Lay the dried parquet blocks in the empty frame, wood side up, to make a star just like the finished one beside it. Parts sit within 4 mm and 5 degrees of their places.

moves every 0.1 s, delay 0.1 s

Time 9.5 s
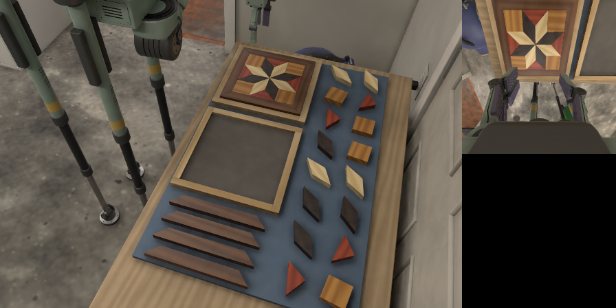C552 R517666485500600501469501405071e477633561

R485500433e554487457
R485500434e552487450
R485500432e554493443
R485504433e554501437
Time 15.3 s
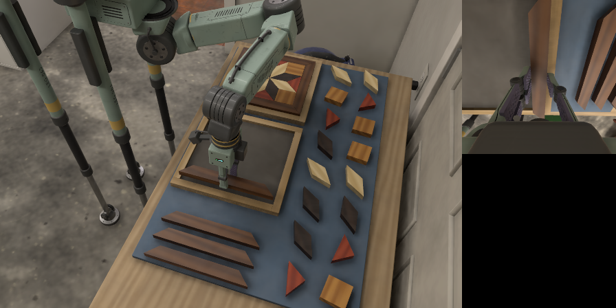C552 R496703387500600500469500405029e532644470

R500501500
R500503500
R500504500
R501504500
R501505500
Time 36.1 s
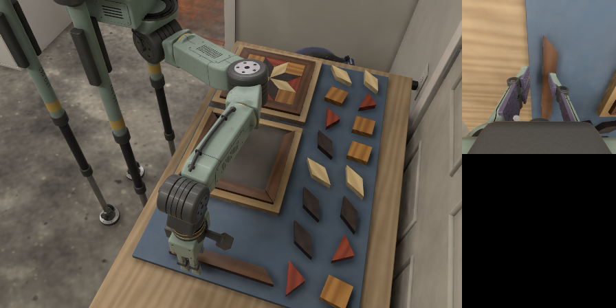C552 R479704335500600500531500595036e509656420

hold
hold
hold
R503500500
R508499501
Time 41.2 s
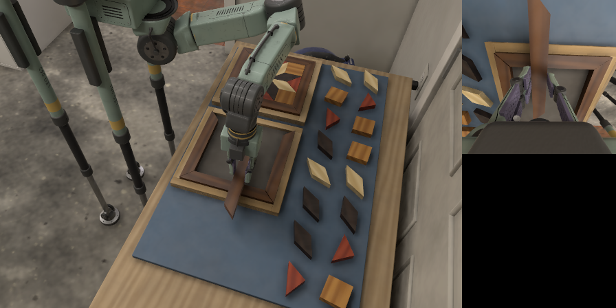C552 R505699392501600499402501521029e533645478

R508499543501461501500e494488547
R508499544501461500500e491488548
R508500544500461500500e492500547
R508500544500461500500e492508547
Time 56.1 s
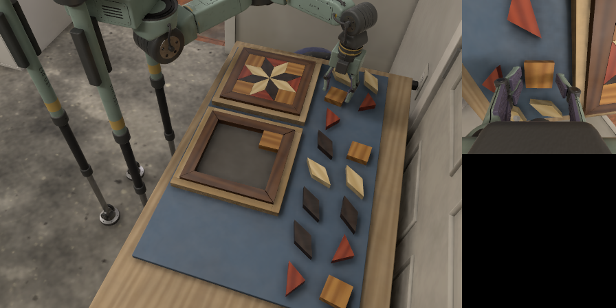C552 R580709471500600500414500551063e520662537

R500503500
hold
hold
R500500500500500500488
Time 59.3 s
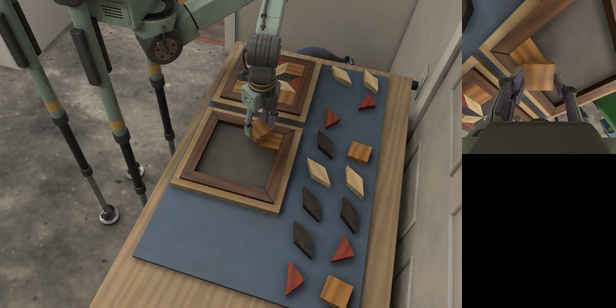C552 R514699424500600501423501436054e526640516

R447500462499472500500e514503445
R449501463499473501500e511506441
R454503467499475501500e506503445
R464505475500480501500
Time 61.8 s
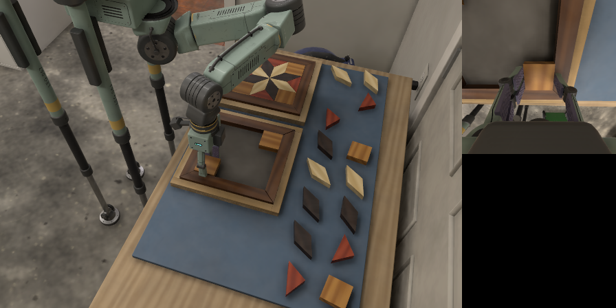C552 R483707402500600500469500405057e534647477

hold
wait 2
R500495500
R500490500500500500504
R503485500
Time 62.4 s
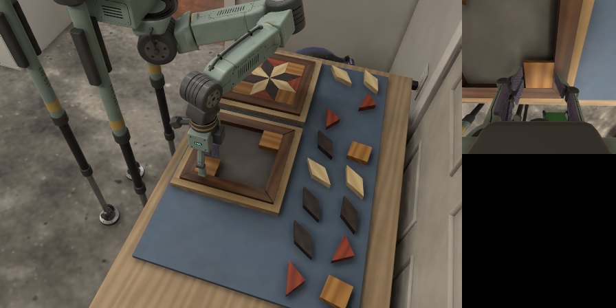C552 R483706402500600500469500405059e534647477

R507485501
R518489502500501500500
R530494504
R544498505500501500500e503508526
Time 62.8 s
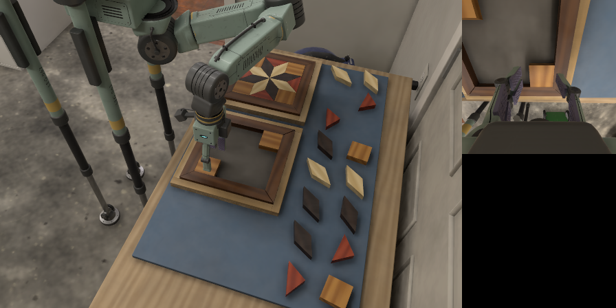C552 R488700403500600500468500405063e534645480

R555500507500502500500e502509530
R561500508500502500500e501510529
R566500508500502499500e501511526
R566500509500502499500e500509521
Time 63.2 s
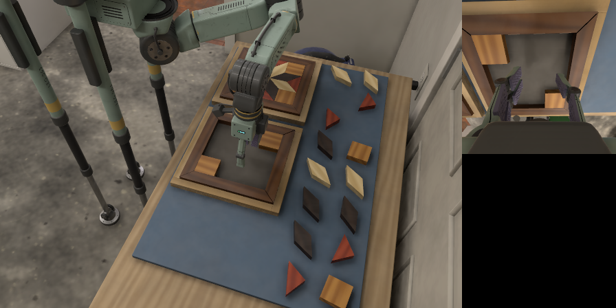C552 R512700406499600500466500406063e535650491

R565501508500503499500e500508516
R566500508e500507511
R566500508500502499500e500505506
R566500508500502499500e501505501
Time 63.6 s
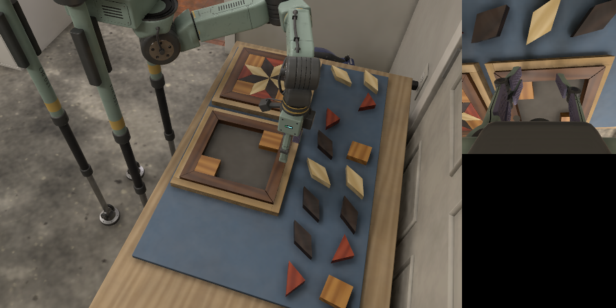C552 R539700410499600500463500407063e535653498

R566500508500503499500e502504494
R566501507e502502490
R564504507500502499500e502503487
R558506506500502499500e502504485
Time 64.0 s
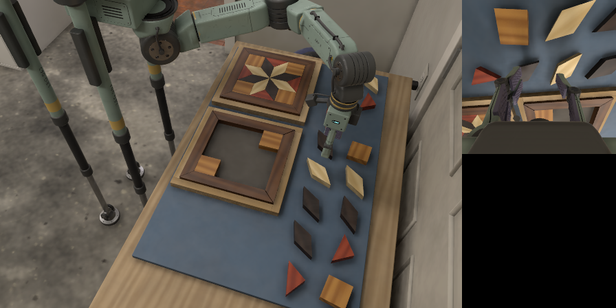C552 R567700413499600500460500408063e535655497

R550508505500502499500e502503483
R536509503e502503485
R523508501500501498500e501504491
R511506500
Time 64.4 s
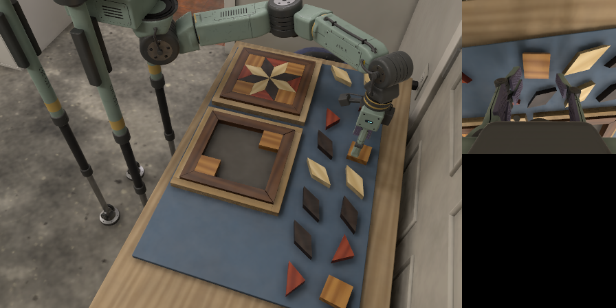C552 R585704416499600500458499409063e536657490

R504504500
R500502499
hold
hold
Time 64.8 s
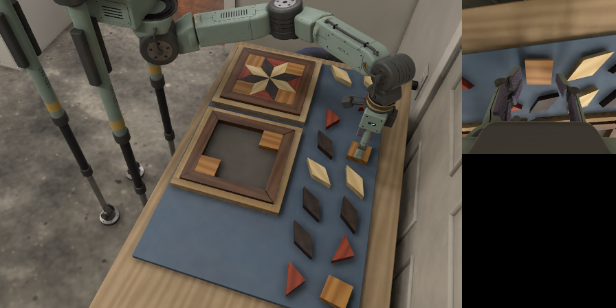C552 R587705416500600500457500410063e537658489

hold
R501503500
R501507500
R500510500
R500510500
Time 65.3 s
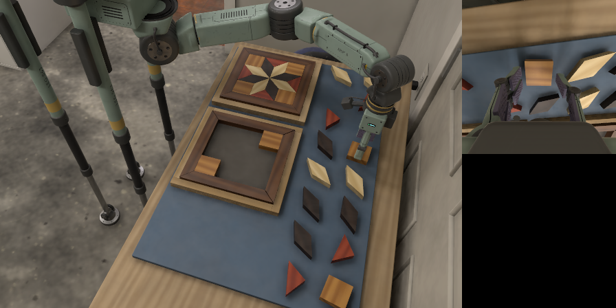C552 R587707416500600500457500410063e537659489

R500508500
R500506500
hold
hold
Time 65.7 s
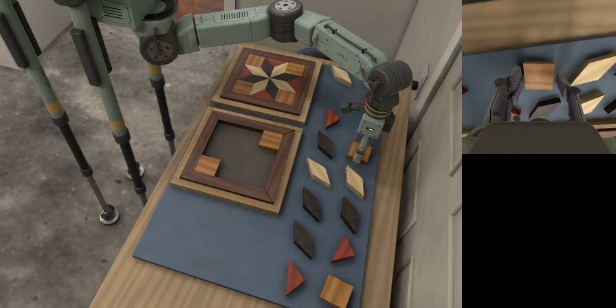C552 R587710416500600500457500410063e537661490

R500500500500500500488
hold
hold
hold
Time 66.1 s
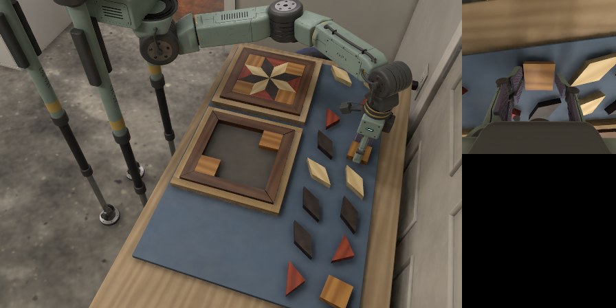C552 R587710416500600500457500410057e537661490

hold
hold
R500493499500500500496
R500487499
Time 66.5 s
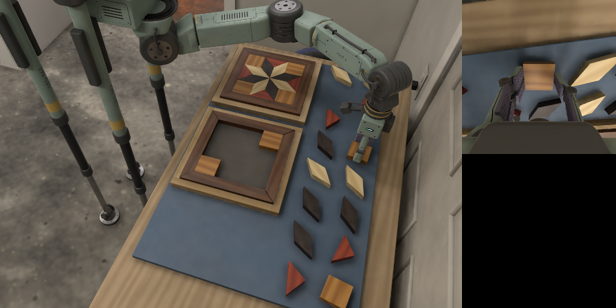C552 R587710416500600500457500409054e537661490

R499479500
R498476500
R492479498e498487500
R484485495500499500500
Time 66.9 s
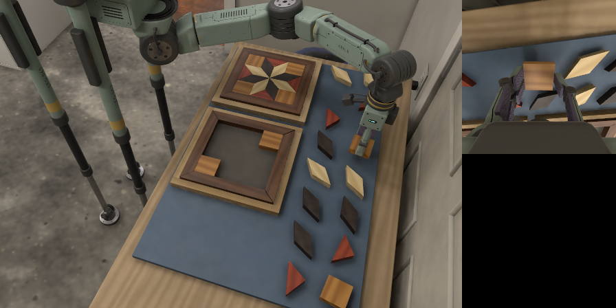C552 R587701415500600500457500409054e536658489

R472493491500498500500
R460497487
R449500483500498501500e499497506
R442500481500497501500e499496503
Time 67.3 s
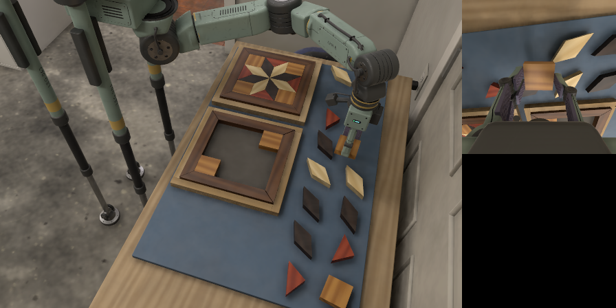C552 R573699411501600500459500409054e536655491

R439500480500496501500e499496500
R438500480500497501500e500497494
R438500480500497501500e500496489
R438500480500497501500e500496485
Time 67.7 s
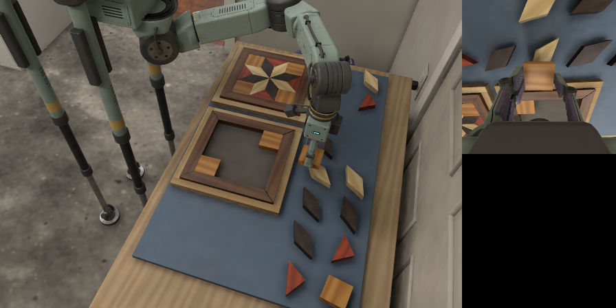C552 R548699403501600500464500407054e536653492

R439501480500497501500e500497481
R445502482500497501500e499495479
R454504484500498501500
R465505488
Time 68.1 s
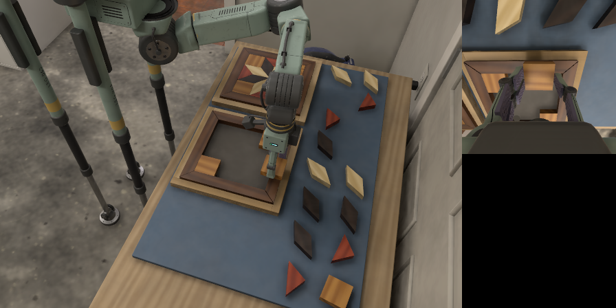C552 R523699395501600500468500405054e535651485

R480505493500499501500
R490505497
R496504499
R499503499
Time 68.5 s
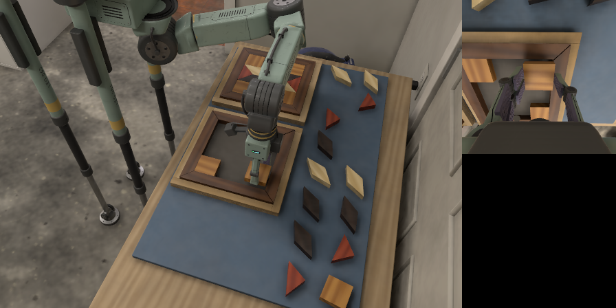C552 R516702392500600500469500405054e535651480

R501502499
hold
hold
R500500500
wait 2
R500501500
R500502501
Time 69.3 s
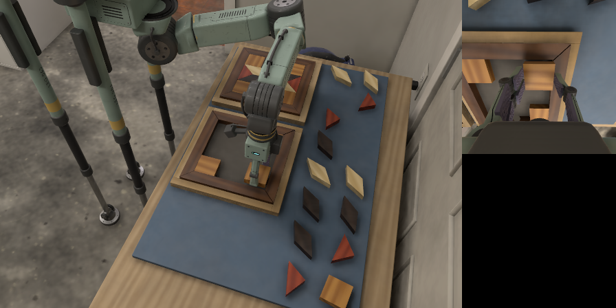C552 R516702392500600500469500405054e535652479

R500504501
R500505500
R500506500
R500506500
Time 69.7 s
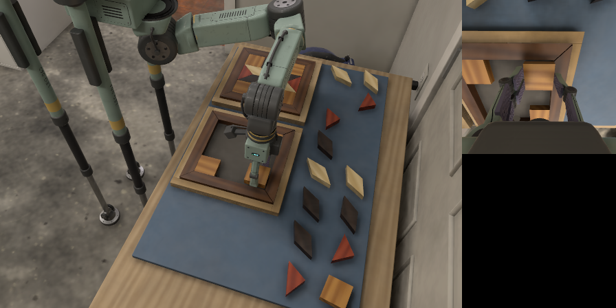C552 R516704392500600500469500405054e536653480

R500505500
R501504498
R501503498
R500503499
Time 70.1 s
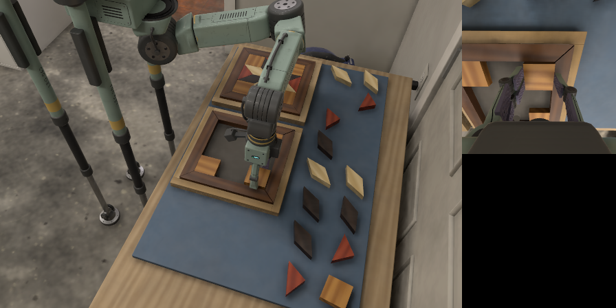C552 R516706392500600500469500405054e536654479

R500502500500500500510
R500501500500500500505
hold
hold
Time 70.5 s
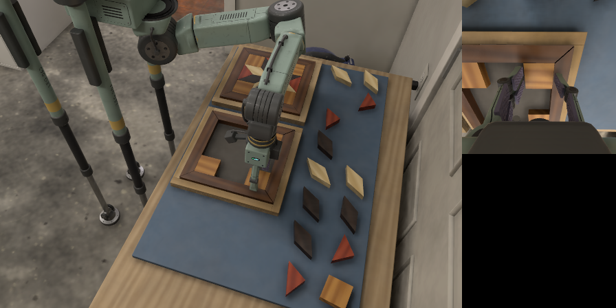C552 R516707392500600500469500405060e536655479

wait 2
R500495500
R501490500500500500487
R503485499500501500500
R506484496500504500500e498491498
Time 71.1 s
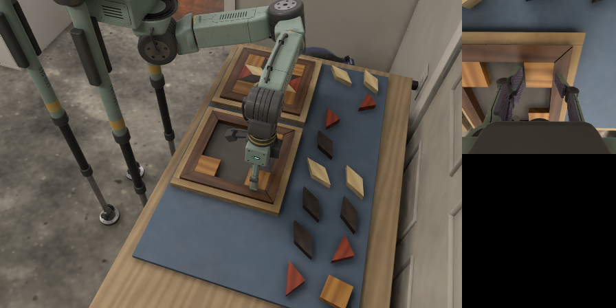C552 R516705392500600500469500405058e536654479

R516489491500509500500e498493494
R529495486500515500500
R542500479500521500500
R549502475500526500500
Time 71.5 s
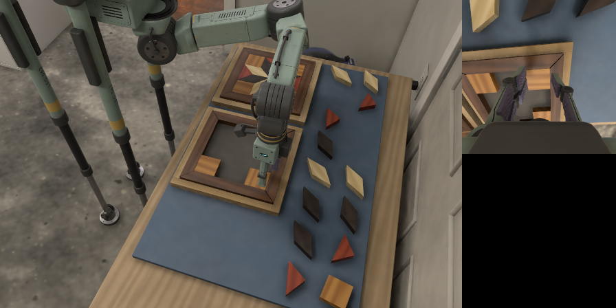C552 R523700388500600500457500410046e535652477

R549505475499526499500e498507477
R547508477499525499500e497506477
R536509482499518499500
R523509488500512499500
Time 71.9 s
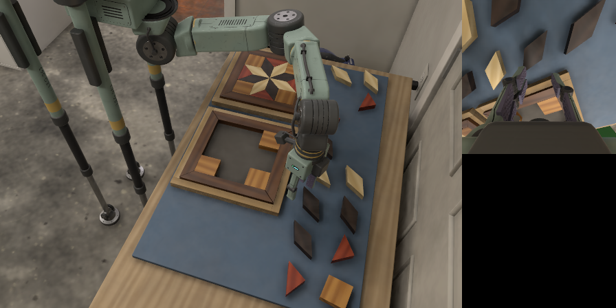C552 R543702378499600500428500430046e535656467

R510506494500506499500
R504504498
R501502499499500499500
R500501500
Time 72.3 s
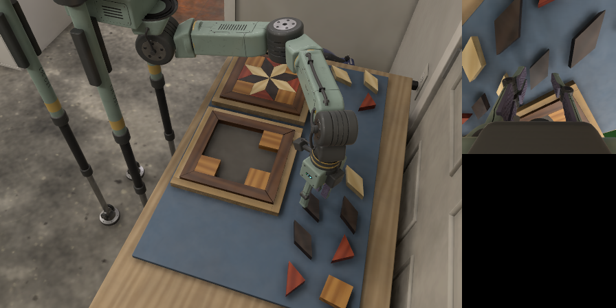C552 R549705375499600501421500439046e534658463

hold
hold
R500504500
R500508500
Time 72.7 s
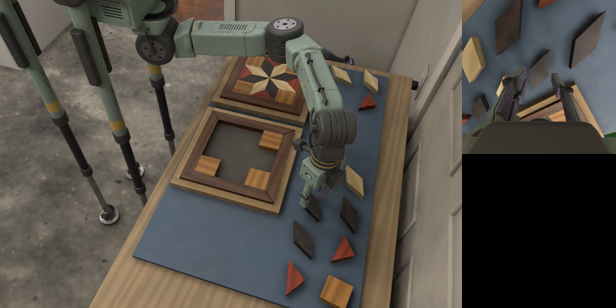C552 R549705375500600500421500439046e534658463

R500510500
R500509500
R500508500
R500505500
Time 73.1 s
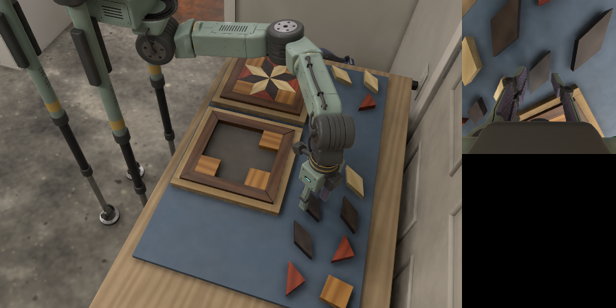C552 R549708375500600500421500439046e534660464

R500502500
hold
R500500500500500500488
hold
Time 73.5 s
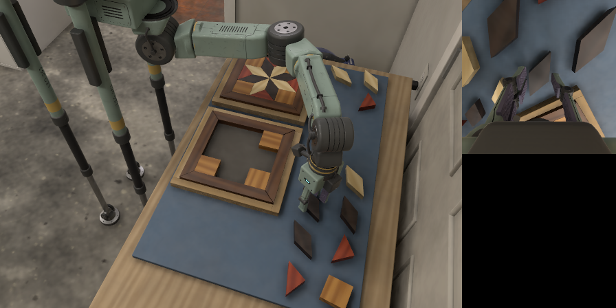C552 R549710375500600500421500439046e535661464

hold
hold
hold
hold
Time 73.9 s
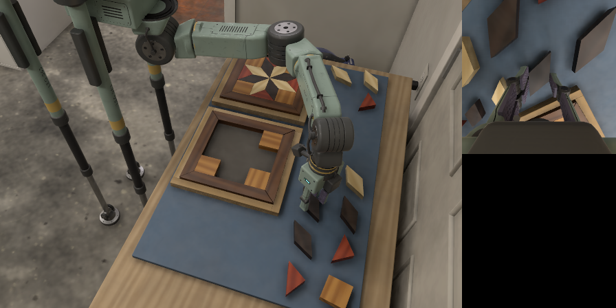C552 R549710375500600500421500439038e535661464

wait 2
R500494500
R500487500
R500480500e498488498
R498477501e497484500
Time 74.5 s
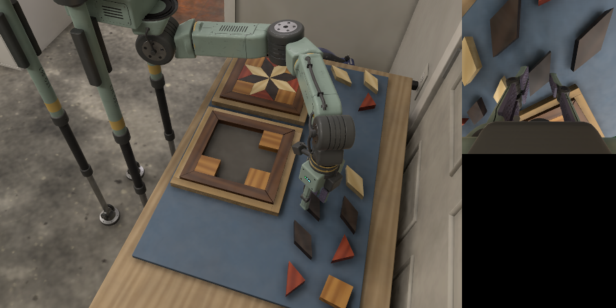C552 R549707375500600500421500439038e534659464

R492478505500501500500e499487504
R485485509500502500500e501493510
R473492516500504500500e503495518
R462498523501505500500e504498524
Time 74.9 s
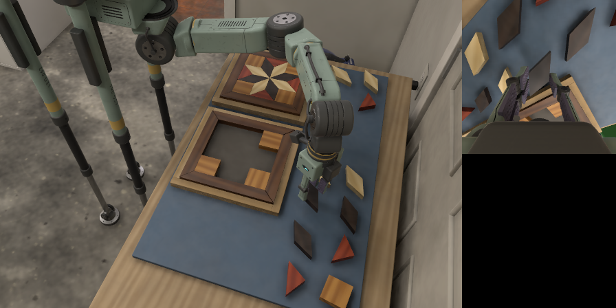C552 R546699377500600500420500440038e534654465

R453500529501506501500e504499527
R446500532500507501500e504502529
R445501532500507501500e502500525
R446503531501506501500
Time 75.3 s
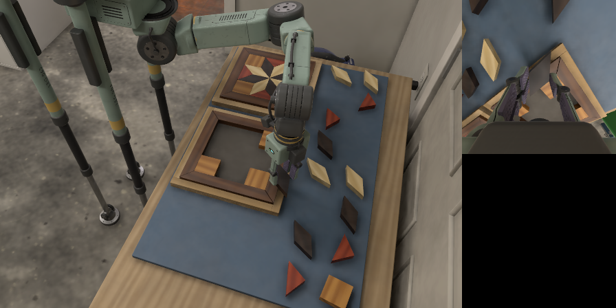C552 R527698388501600499415501447038e536654477

R457504525501505501500
R467505520501504502500
R481505512
R490505505500501501500
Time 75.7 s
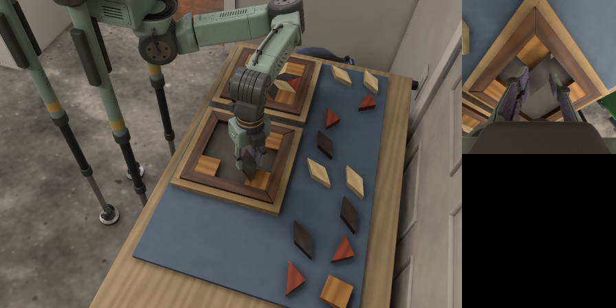C552 R508700399501600500412501453038e536654484

R496504501500501500500
R499504500
hold
hold
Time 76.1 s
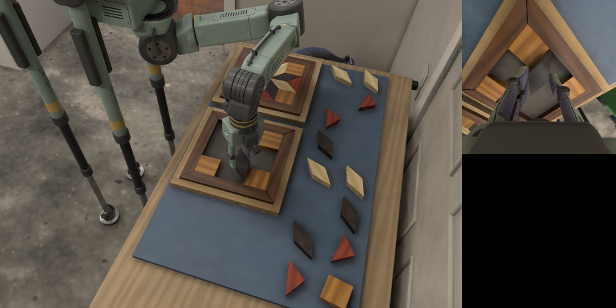C552 R506702400500600500411500455038e536656484

hold
R500501500
R500503501
R500505501
R500506500
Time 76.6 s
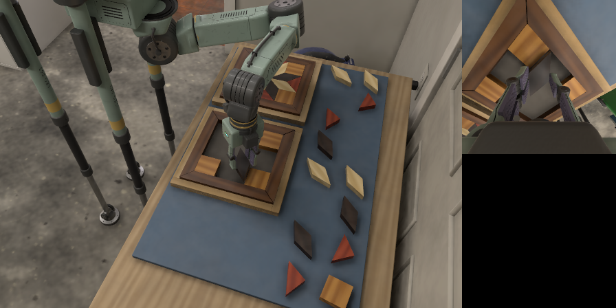C552 R506702400500600500411500455038e536656484

R500506500
R499506500e500499501
R500505500
R500504499
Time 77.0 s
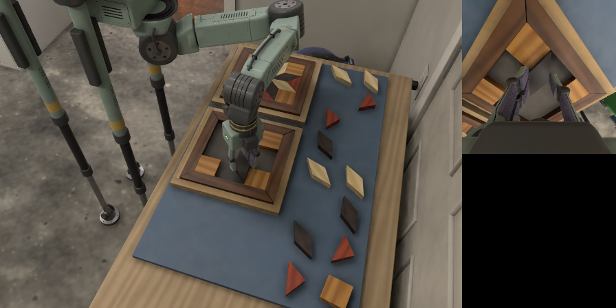C552 R506705401500600500411500455038e536657485

R501504499
R501503499
R500502500500500500510
R500501500500500500505
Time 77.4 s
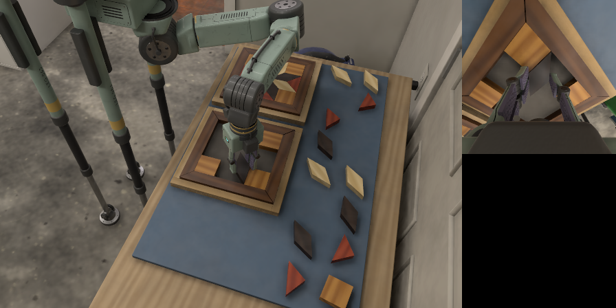C552 R506707400500600500411500455038e537657484

hold
hold
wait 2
R500495500
R500490500500500500504
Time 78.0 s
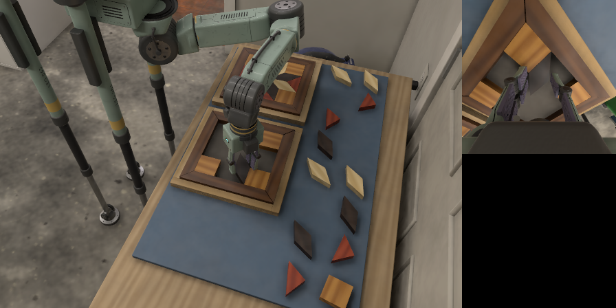C552 R506707400500600500411500455043e537658484

R502485500
R506484499
R517489498500499500500
R529495497500498500500
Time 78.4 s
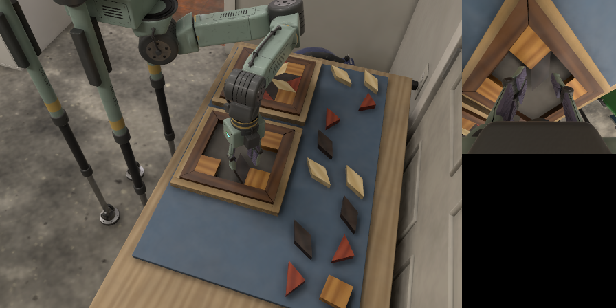C552 R507701400500600500411500455047e536655484

R542498495500497500500e500500505
R553499493500496500500e500500504
R560500493500496500500e500500500
R562501493500496500500
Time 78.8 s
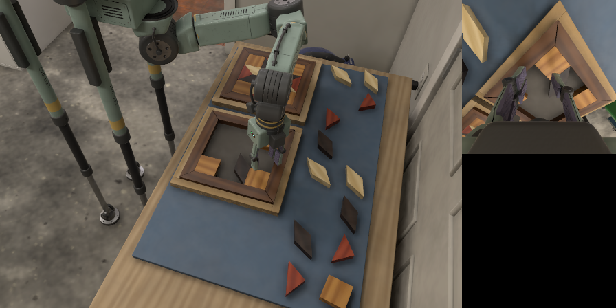C552 R524700398500600500413500451047e536655486

R563500493500496499500
R564501492500495499500e500501487
R565502492500495499500e499499483
R561503492500496499500e498500480
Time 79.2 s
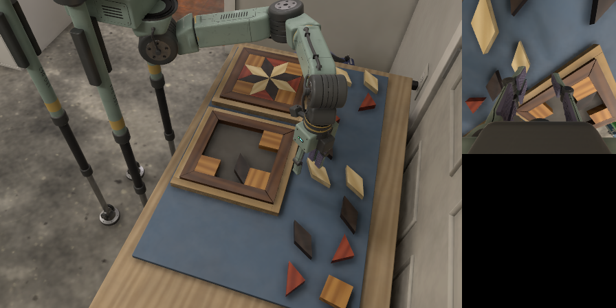C552 R550700395499600500416499446047e536657482

R556505493500496499500e498502477
R548507493499497498500e498502478
R534509495499498498500
R521508497
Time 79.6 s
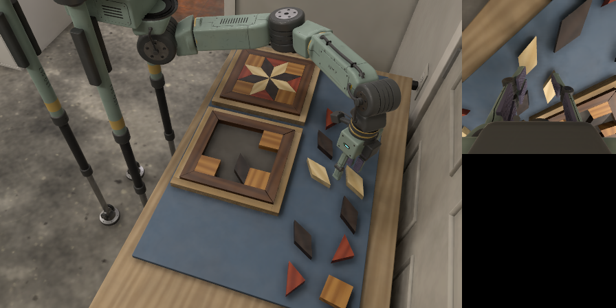C552 R573702393499600500419499441047e536657473

R511506498500499499500
R504504499
hold
R500501500
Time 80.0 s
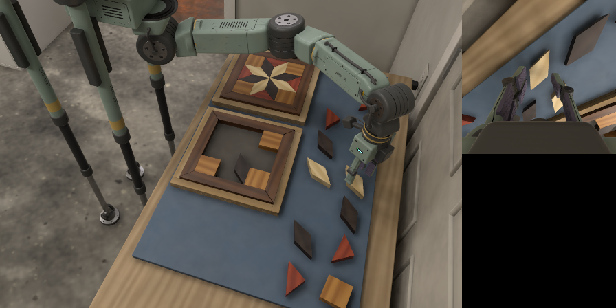C552 R579705392499600500420500440047e535659469

hold
hold
R500504500
R500508500
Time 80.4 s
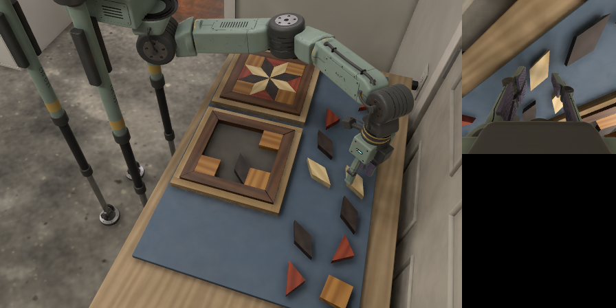C552 R579705392500600500420500440047e536659470

R500510500
R500509500
R500507500
R500505500
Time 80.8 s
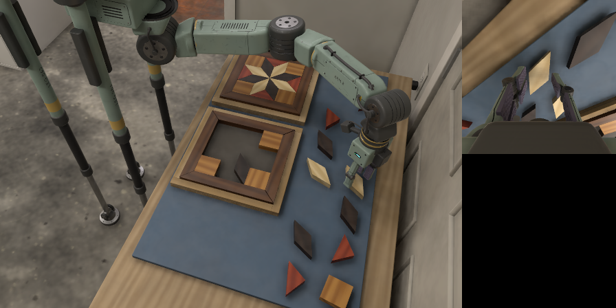C552 R579709392500600500420500440047e536661470

R500503500
hold
hold
R500500500500500500488
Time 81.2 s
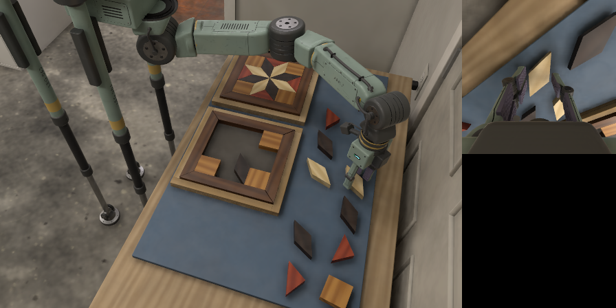C552 R579710392500600500420500440047e536662470

hold
hold
hold
hold
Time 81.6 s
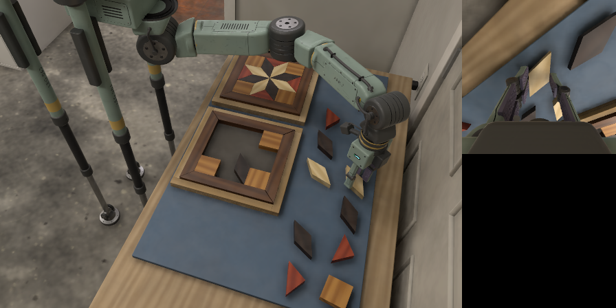C552 R579710392500600500420500440038e536662470

hold
R500500499500500500496
hold
hold
hold
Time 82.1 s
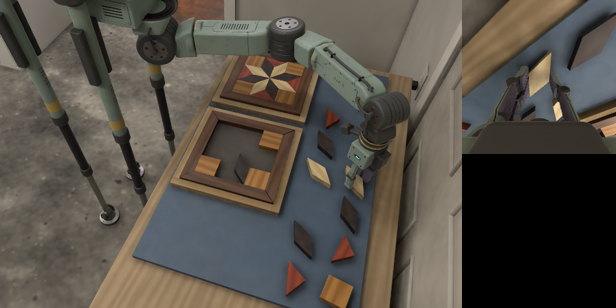C552 R579710392500600500420500440038e536662470

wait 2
R500494501
R500487501
R500479500
R498476500
